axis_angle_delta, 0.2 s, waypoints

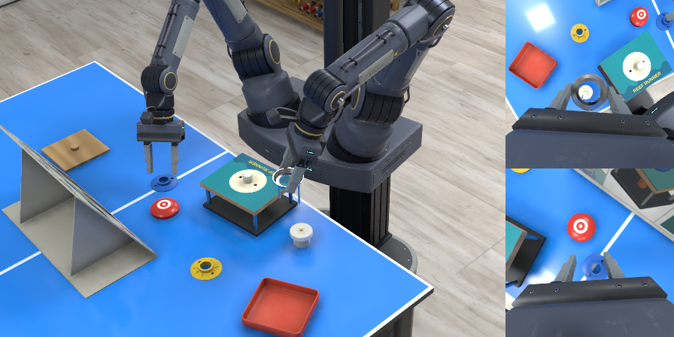R 506 -139 125, 34 21 -92, 52 -85 -1, 52. L 470 239 247, 28 -25 -93, -67 -74 0, 67. Camera 1519 1128 1313, -58 -55 -60, -65 76 -7

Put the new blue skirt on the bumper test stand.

right position: -1.4 -1.7 -0.5; rotation: -0.26 0.24 -0.94 2.1; gripper: 5.2
left position: 0.0 0.0 0.0; gripper: 5.7
